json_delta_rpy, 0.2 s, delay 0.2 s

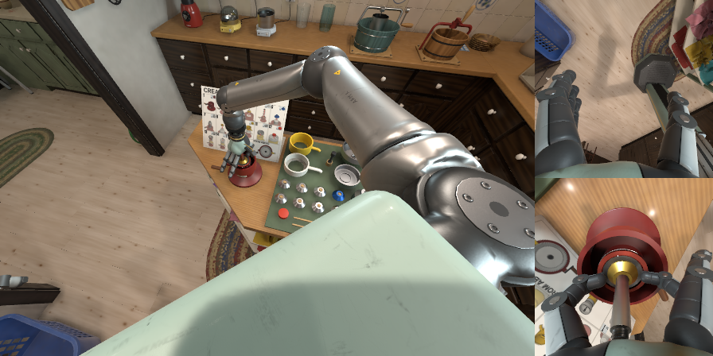R 607 -174 103, 0 -1 -100, -36 93 -1, 45, tips 0 -33 129, 23 96 135, 0 29 130, -23 100 132. L 348 439 364, 0 0 -100, 0 -100 0, 126, tips 0 76 145, 23 -74 147, 0 -74 147, -23 -74 147. Base. Head -29 57. Camera 115 -31 738, 47 -26 -84, -48 -88 0

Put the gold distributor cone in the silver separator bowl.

{"right": {"position": {"x": -0.3, "y": 0.0, "z": 7.2}, "thumb": {"thumb_x": 0.0, "thumb_y": -6.9, "thumb_z": 1.4}, "index": {"index_x": 0.0, "index_y": 5.1, "index_z": -4.1}, "middle": {"middle_x": 0.0, "middle_y": 14.1, "middle_z": 4.7}, "ring": {"ring_x": 0.0, "ring_y": 8.5, "ring_z": -7.4}}}
